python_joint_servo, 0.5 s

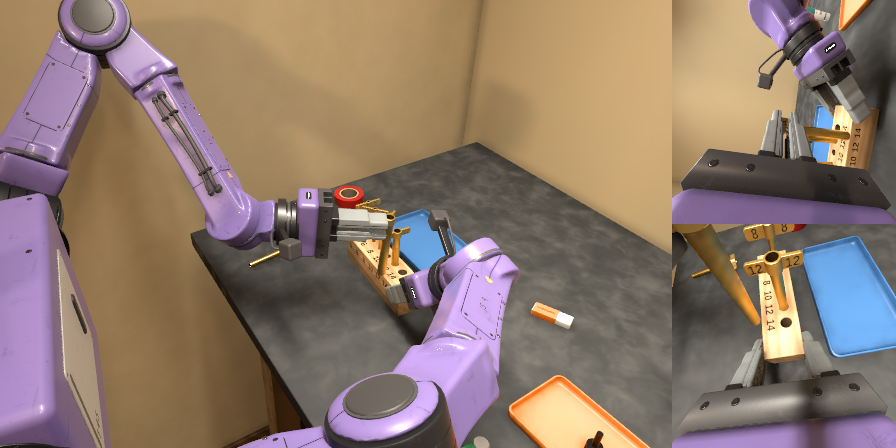R joints 101 11 63 62 141 57 -85, 595 86 43, -4 71 -70, 100 5 0, 50. L joints 145 33 25 135 -29 66 36, 548 112 165, 93 -35 -10, -9 3 -100, 10. Torso joints 666. Camera 220 -481 658, 32 74 -59, 91 -40 -1
right.servo_j([1.759, 0.190, 1.100, 1.085, 2.461, 0.992, -1.490])
right.gripper.move(0.050)
left.servo_j([2.533, 0.578, 0.430, 2.364, -0.498, 1.159, 0.622])
left.gripper.move(0.010)
torso.move(0.666)

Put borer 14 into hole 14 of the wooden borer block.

right.servo_j([1.761, 0.188, 1.098, 1.084, 2.460, 0.994, -1.487])
right.gripper.move(0.042)
left.servo_j([2.406, 0.605, 0.442, 2.234, -0.712, 1.151, 0.703])
left.gripper.move(0.000)
